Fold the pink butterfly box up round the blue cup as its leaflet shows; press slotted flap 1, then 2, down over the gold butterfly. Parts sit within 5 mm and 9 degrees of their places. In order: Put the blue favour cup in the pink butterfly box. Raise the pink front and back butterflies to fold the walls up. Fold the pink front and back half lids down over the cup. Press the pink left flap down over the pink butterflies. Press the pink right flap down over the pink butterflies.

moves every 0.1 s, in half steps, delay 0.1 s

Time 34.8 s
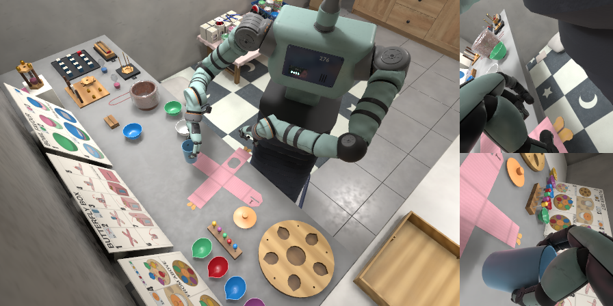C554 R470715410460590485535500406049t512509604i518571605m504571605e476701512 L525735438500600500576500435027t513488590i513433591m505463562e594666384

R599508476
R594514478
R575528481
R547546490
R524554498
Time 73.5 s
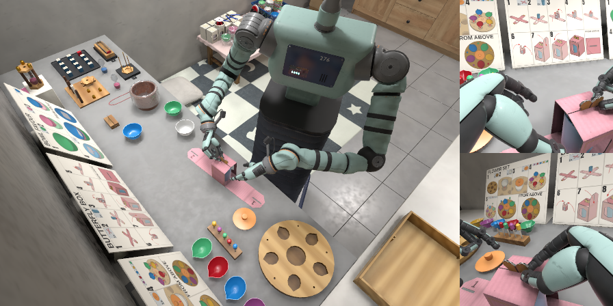C554 R496722405564555446437498423000t515533603i514545604m506537555e502710522 L515720388447572545565500576044t512500605i513422605m505463562e626695393

R500512504 L570504446482502478500t500496500i500506500
Rt499507498i501492497 L561518454487502483500
L550532462489500487500t500497500i500505500
L541546468493500489500t500497500i500505500
L535550474494502490500t500497500i500505500
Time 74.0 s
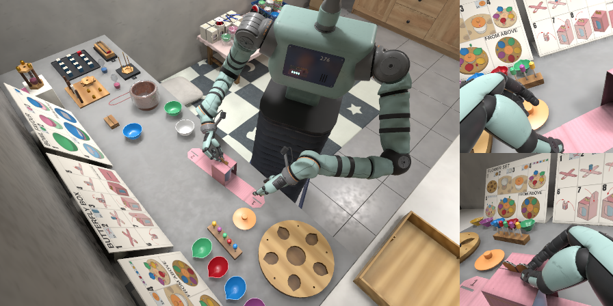C554 R496723406564555446437498423000t515533603i514545604m506537553e503710522 L534723373460585533565501576035t513495605i513430605m505463562e639686386

L526542483495502493500t500496500i500505500
L517530491498500496500t500496500i500505500
L507516500t500496500i500505500
L501506505t500496500i500505500
Lt500496500i500505500
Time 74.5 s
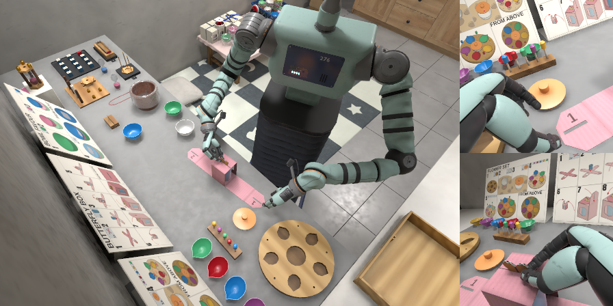C554 R496723406564555446437498423000t515533603i514545604m506537553e503710522 L541732367464588531565500576026t513489605i513438605m505463562e643687387

Lt500495500i500505500
Lt500495500i500505500
Lt500495500i500505500
Lt500495500i500505500
Lt500495500i500505500
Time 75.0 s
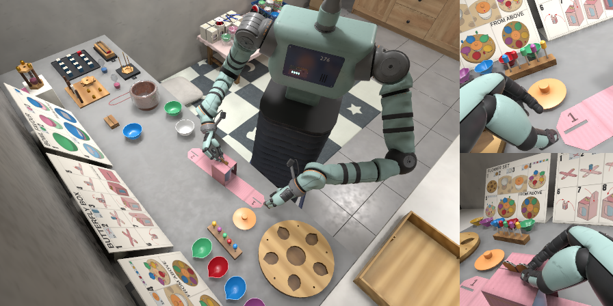C554 R496723406564555446437498423000t515533603i514545604m506537553e503710522 L541732367464588531565500576016t513483605i513445605m505463562e643687387

Lt500495500i500505500
R498506503507498492500 L499504509t500495500i501505500
R495508501517498482500 L502506508t500495500i501506500
R494508503516500484500t498505498i501494498 L502508508499502497500t500495500i501505500
R493506505505500491500t498502499i500498499 L500510507t500495500i501506500
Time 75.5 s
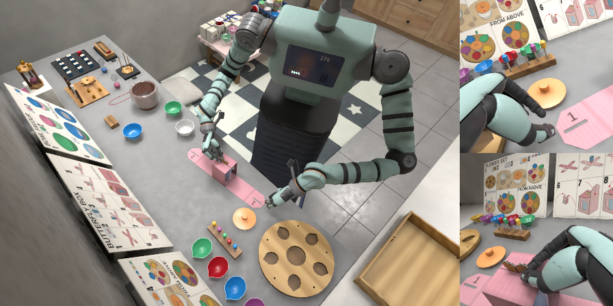C554 R496723405568554450437507422000t514533604i514544604m506537553e500710521 L541732367464588531565500576005t513476605i514453606m505463562e643687387

R492506509495500493500m500500501e501514466 L498512508t500495500
R490506513493500492500t499505499i500497499e504512470 L497512510t500494500i500503499
R489506515493498492500i501496499e498510471 L499512511t500494500
R488506514492498491500t500507498i501494498 L499514509t500494499
R489508512490500490500t500507497i501493497m500500499 L498516508t500497499i500499500
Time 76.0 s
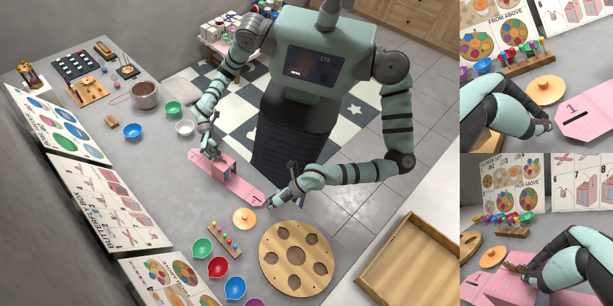C554 R494723407572547449438511422000t514533604i514544604m506537554e500709522 L541735367465589530565500576000t513469605i514459605m505463562e643688388

R487508511490500490500t500508497 L495514509t500497499i500501500
R488508514492500491500 L497516510t500497499
R489510512493500492500t500509497 L497518510t500495499i500502500m500500499
R492508509 L490516517t501494498i501504499m500500498
L478516527500500500500m500500497
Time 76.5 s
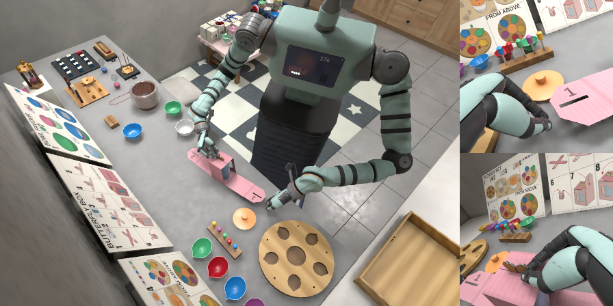C554 R492723409576536446439511422000t514533604i514544604m506537553e500709524 L540739367465589530565500576000t512468605i514459605m505463562e642690389

R497506505498500499500 L478506527m500500497
L486490520
R499506502502498501500 L489476515
R503506499504498505500 L488466516t500496499i500503499m500500499
R506506497507500508500 L484460521
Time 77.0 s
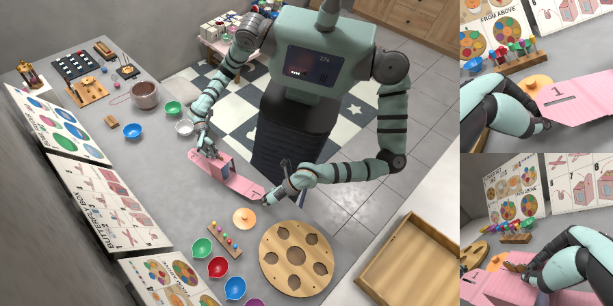C554 R492723409576536446439511422000t514533604i514544604m506537553e500709523 L536737371464588530565500576000t513467604i515459605m505463558e638692390

R509506496510500510500 L479454525
R509504496510498510500 L475452527e490468473
R507504495509498512500 L471452530e487468474
R507506495507500511500 L467454534e482474478
R505506496507500508500 L463458536e479478484
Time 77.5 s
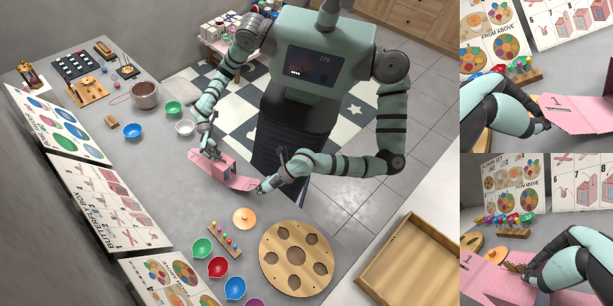C554 R495723407572548450438511422000t514533604i514544604m506537553e499709522 L530724376464588530565500576000t512467605i514458605m505463558e634688387

R503506499506500506500 L462464538e477480487
R502506501503500502500 L462468538e477482487
R501506503502498501500 L461476540e475486491
L458484541i501503499e475490495
R498504503500500500500 L459490539t500499499i500499500e478492499
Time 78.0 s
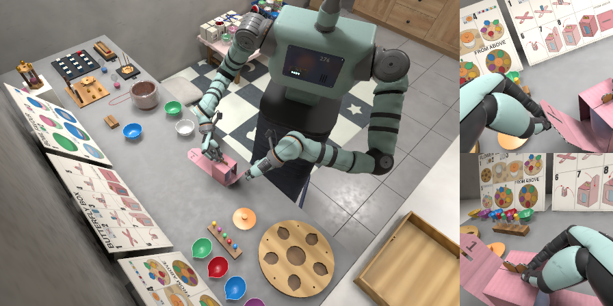C554 R496723405569554452437511423000t514533604i514544604m506537553e499710520 L520713385465588530565500576000t512467605i514458605m505463558e622686385

L462496538t500507500i499490501m500500502e479494500
L463502536t500514500i498482501m500500504e481494501
L464506535t500515500i498482500m500500504
L468508532t500510500
L471510530
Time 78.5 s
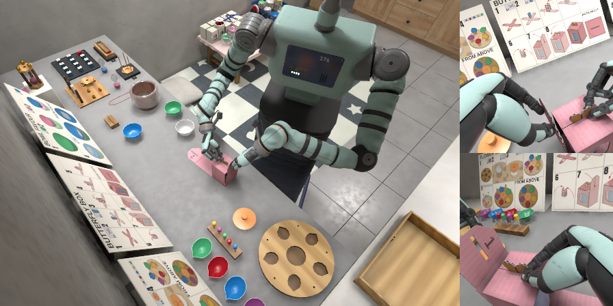C554 R496723405569554452437511423000t514533604i514544604m506537553e499710520 L510712394465589531566500576012t512478605i513444606m505463561e610686389

L476512526i500498500m500500501
L481514521
L486514517
L490512510t500499500
L493508508i500501500
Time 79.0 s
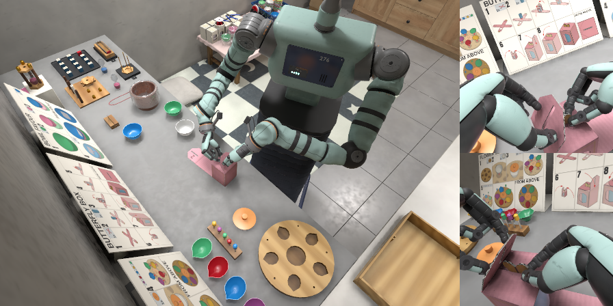C554 R496723405569554452437511423000t514533604i514544604m506537553e499710520 L504714400465589530565500576020t512483604i513438606m505463562e604688393

hold
Li500502500
hold
Li500502499
Rt501508497i501493498
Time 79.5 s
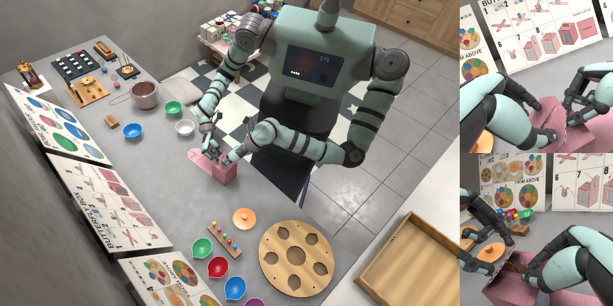C554 R496723405569554452437511423000t514533604i514544604m506537553e499710520 L503715400465588530565500576018t512482604i513440606m505463562e604688393

hold
L498506503i500499500
Lt501500500
hold
hold
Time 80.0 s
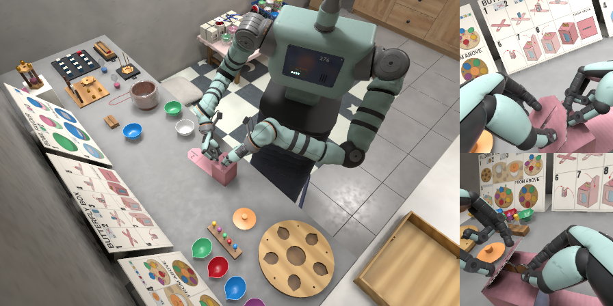C554 R496723405569554452437511423000t514533604i514544605m506537553e499710520 L503715400465588531565500576018t512482604i513440605m505463563e604688393

L499506506
L498508508
L495510509
L493510508
L495510509
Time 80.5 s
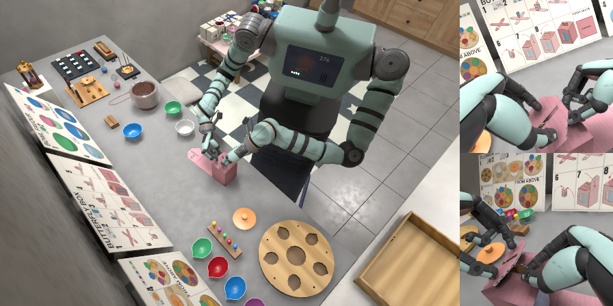C554 R496723405569554452437511423000t514533604i514544605m506537553e499710520 L502716401465588531565500576018t513482604i513440605m505463563e603689394

L495512509
L495512509
L496510507
hold
Rt502509497
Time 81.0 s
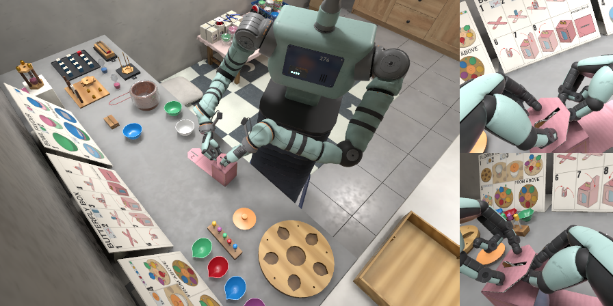C554 R496723405569554452437511423000t514533604i514544605m506537553e499710520 L501718402465588531565500576018t513482604i513440605m505463563e603690395

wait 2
Rt501505499i500497499
Rt499500500i500499500
Rt500499500i500501500
Rt500499500i500502500 L498504503
Rt500498500i499503500
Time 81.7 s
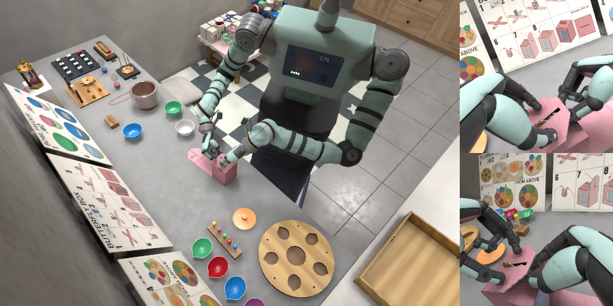C554 R496723405569554452437511423000t514531604i514544605m506537553e499710520 L501718402465588531565500576018t513482604i513440605m505463563e603690395

Rt500497500i499504500
Rt500497499
Ri499503500
hold
Rt500501500 Lt499500500
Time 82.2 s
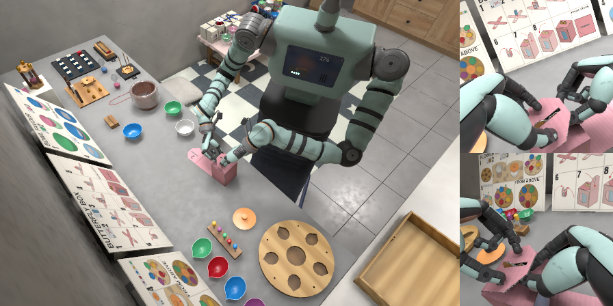C554 R496723405569554452437511423001t514528604i514548604m506537553e499710520 L501718402465588531565500576018t513482604i513440605m505463563e602690395

hold
hold
R494504506i500502500
R493502508
R490500510
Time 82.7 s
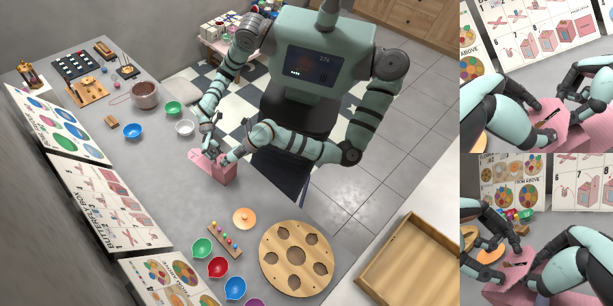C554 R496723405569554452437511423001t514529603i513549604m506537553e499710520 L501718402465588531565500576018t513482604i513440605m505463563e602690395

R486496513
R481492517t500499501i500501501m500500502
R477490519t499498501i499502501m500499506
R477488519m499500505 L497508505
R478490518t499498500m499500503 L496512507
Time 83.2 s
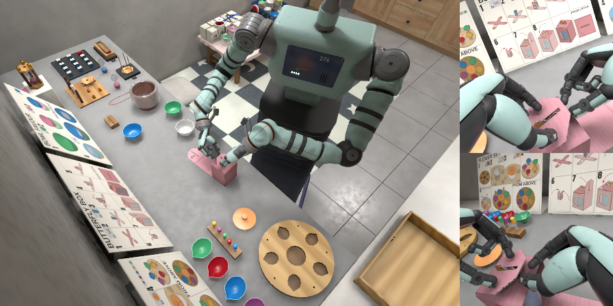C554 R492720408569554452437511423003t514528604i513551605m506537555e496708523 L501718402465588531565500576018t513482604i513440605m505463563e602690395

R482494515m500500502 L496512507t500499500
R487498511m500500502 L497512505
R493502508 L497512505
Rm500500502 L497510505
Rm500500502
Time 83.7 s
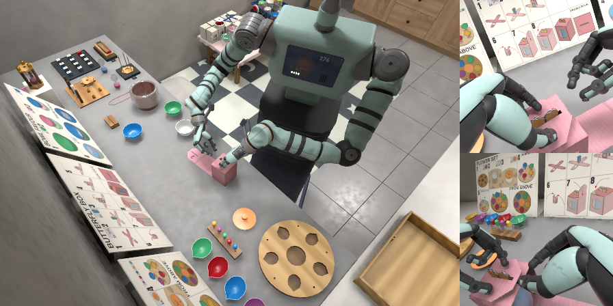C554 R488717411569554452437511423005t513526604i513552605m505537560e493706525 L501720402465588531566500576018t512482604i513440605m505463563e602690396

L500504504
Rm500500501
Rm500500501
R496504507500498500500t500502500i500497500
R485500522504496505500t500504500i501495500 L498506503
R471498539512494511500 L498508503
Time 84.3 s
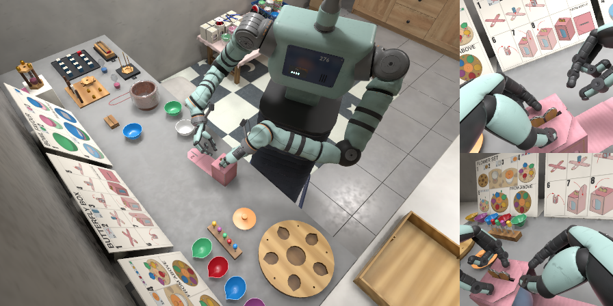C554 R488717411569554452437511423005t513527604i513551605m505536562e493705525 L501721402465588531565500576017t512481604i513440605m505463563e602691396

R456502549518492517500t500504500i501495500 L500508504
R445508552521490519500t500504500i500495500 L499508506t500501500
R438512552525490521500t500504500i500495500e437466485 L497510505t500501500
R437516554524490523500t500504500
R432522558522490522500t500504500
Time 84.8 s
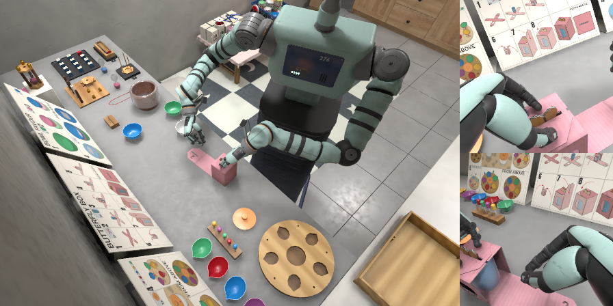C554 R476718423561572468441514421000t513532604i514544606m505537562e482695532 L501721402465588531566500576017t513482604i513440605m505463563e602691397

R430530561521490519500t500502499i501496499 Lt499501500
R441544551517492514500t500504498i501494498m500500498 L497506505
R458556538510496510500t500504498m500500497e484506475 L498504503t499505501i500496501
R476552521506498506500e493520468 L504502500t499510501i500491501
R492544507m500500497 L510502494500498500500t499511500i500493500
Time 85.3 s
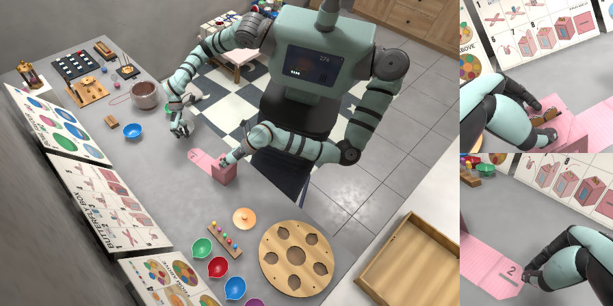C554 R459727437549586484444518419000t513533604i514542605m505537561e478688536 L501721402465588531566500576019t513482604i513439605m505463563e602691396

R499526502 L515502490t499509500
L519502488t499505499
R500504504i501496499 L515504490t500500499
L510506494t500497500
Rt500504499 L504506500t501496500
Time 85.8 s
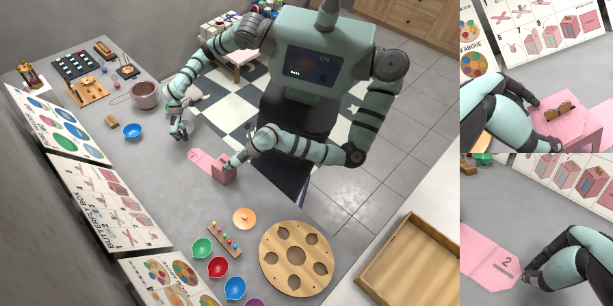C554 R458733437548586486444518419000t513533604i514542605m505537558e479691535 L505721398464588530565500576033t512493604i513432605m505463563e607691395

Lt500497500
Ri500497499
Rt500504499 Lt500498500
Lt500497500
R498506503500498500500i501497499 L498506503
L497508501498500499500
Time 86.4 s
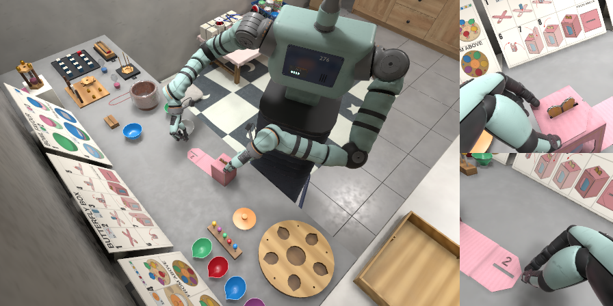C554 R458733438548586486444518419000t512533604i514542605m505537558e479691535 L505721398464588531565500576030t513490604i513432605m505463563e607691394

R498508503
R496510502i500498499 L498510503
R497512501t500503498 L501510503501500503500t498496500e524490479
R499512502t500503499i500499500 L503510499504500505500
R499512502i500501500m500500501 L505510496506500506500i499501500
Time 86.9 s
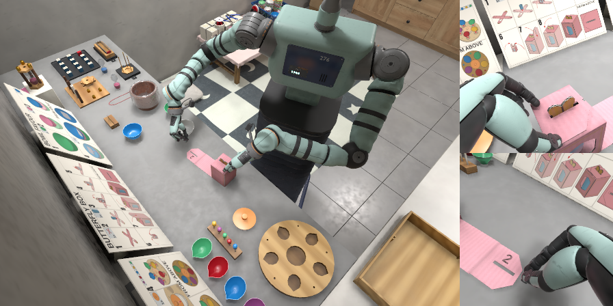C554 R458734438548587486444518419000t512532605i515541605m505537558e480691534 L506721398464588531565500576030t514490604i513432605m505463563e608691394

R499512502t500505498i500499499 L507508495505500507500t497496500
R500512500 L507510495507500508500
R499514502i500499499m500500499 L508510493508500509500
R499514502m500500499 L510510494508500509500t496495500i499501501
R499514502i501500500 L510510494507500508500
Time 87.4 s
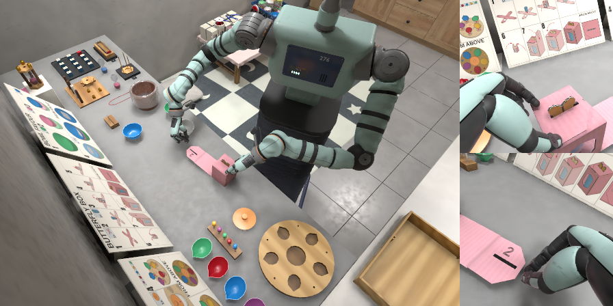C554 R459736437548586486444518419000t512532604i515540605m505537558e480692534 L508721396457582537565500576030t514490605i513432605m505463563e613692393

R500516500t501504499 L506512497507500508500t496495500
R501518498 L504512498506500506500i500501500
R509518492 L502512501503500502500
R517514487
R513502489 Lt496494499
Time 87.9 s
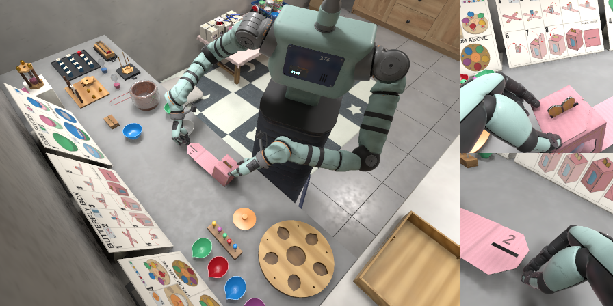C554 R460740436548586486444518419000t512532604i516540605m505537558e481694532 L510721394451577541565500576029t513490605i512432606m505463563e618694393

R508488493 L497510505i500501499
R508474493 L493510508498500496500
R511466493 L491508511494500494500
R515460490 L489508512490500490500t495494499
R518456485e468498463 L485508514489500487500
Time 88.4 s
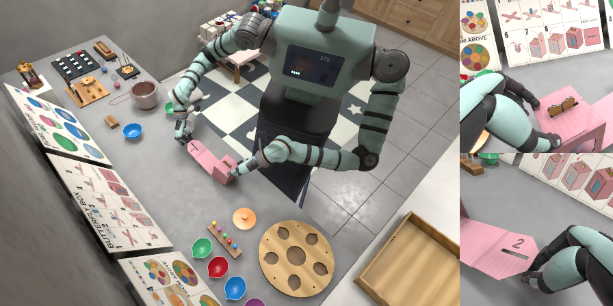C554 R464734433548587486444518419000t512532604i516541605m505537558e480693532 L509721394453578540565500576029t513489605i513433605m505463563e617693393

R523454481t500503499 L485508514489500487500i500499500
R526454478 L485508514488500489500
R528456475i500500499 L488508514490500490500
R532460472i500501500 L490508510492500491500t498495500
R535466472498500499500 L492508507495500493500i500500501
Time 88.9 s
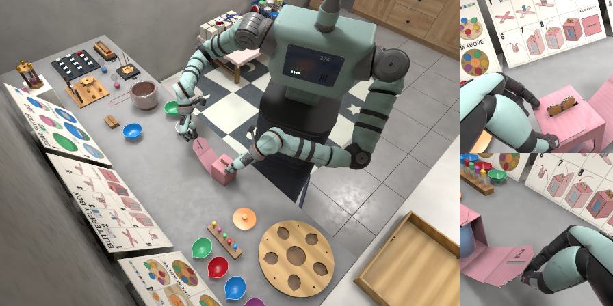C554 R471720427548587486444518419000t512532604i516541605m505537558e474690529 L506721397461586532565500576028t511488604i513432605m505463563e610691394

R535472472497502501500i500501500e469512429 L494508506496502495500t499496500
R536480472495504501500e478522425
R537488471491504504500e484526424 Lt500496499
R537494471493504505500t500498499i500506501m500500501e490530421 Li499500500
R536498472493504505500t499489500i498517502m500500503
